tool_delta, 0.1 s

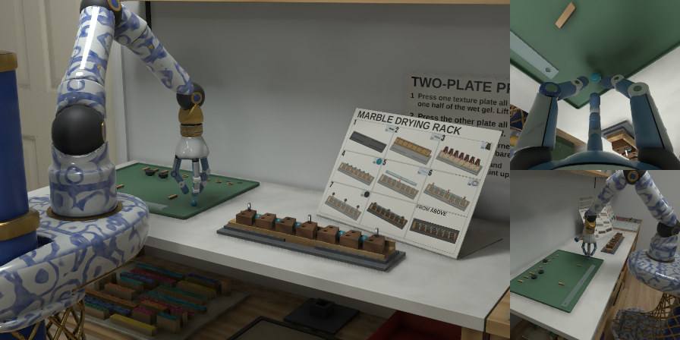R -171 544 1842, -1 100 0, 97 1 -22, 23, tips 0 -20 147, 17 10 146, -17 9 146. Base. Camera 597, 0 26 97, 100 1 0

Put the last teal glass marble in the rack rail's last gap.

R500502508t500500499i500500500m500500500 B500500500
